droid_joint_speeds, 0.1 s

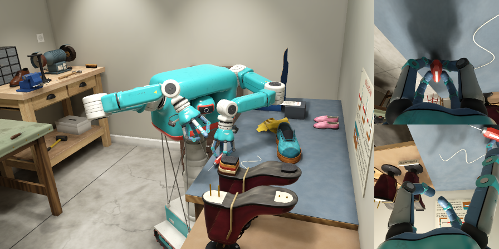R joints 68 89 -41 127 89 -70 -10, 460 -288 199, 51 24 -83, 23 89 40, 12, tips 0 -13 111, 96 0 109, 0 13 111, -95 0 110. L joints 92 10 -74 89 -99 79 155, 372 -122 33, 5 -20 -98, 53 84 -14, 21, tips 0 16 120, 16 0 120, 0 -19 121, -19 0 121. Torso joints 321. Base. Camera 1312 -922 668, -78 52 -36, 57 82 -6

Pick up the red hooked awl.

[0.00, 0.00, 0.00, 0.00, 0.00, 0.00, 0.00, 0.90, 0.000, 0.000, 0.000, 0.000, 0.000, 0.000, 0.000, 0.000, 0.000, 0.000, 0.000, 0.000, 0.10, 0.03, 0.11, 0.02, 0.10, 0.10, 0.00, 0.95, 0.000, 0.000, 0.000, 0.000, 0.000, 0.000, 0.000, 0.000, 0.000, 0.000, 0.000, 0.000, 0.000, 0.000, 0.000, 0.00]
